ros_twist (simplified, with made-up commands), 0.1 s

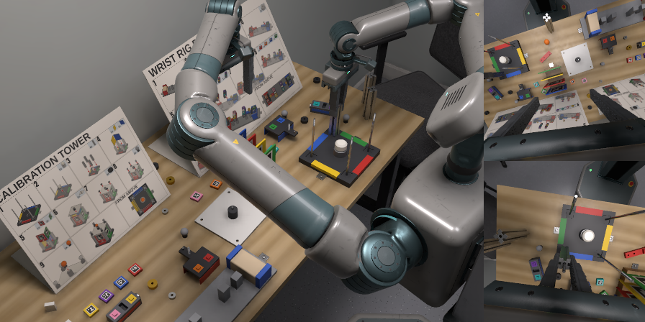R 562 -253 121, 0 -1 -100, -15 99 -1, 25. L 648 99 311, 0 0 -100, 0 100 0, 128. Base. Camera -248 848 1275, 53 -46 -71, -68 -73 -3

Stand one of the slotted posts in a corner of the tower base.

right_twist: {linear: {x: 0.006, y: -0.003, z: 0.018}, angular: {x: 0.00, y: -0.03, z: 0.00}}
right_gripper: {position: 0.000}
left_twist: {linear: {x: 0.000, y: 0.000, z: 0.000}, angular: {x: 0.00, y: 0.00, z: 0.00}}
left_gripper: {position: 0.128}
cmd_vel: {linear: {x: 0.000, y: 0.000}, angular: {z: 0.00}}
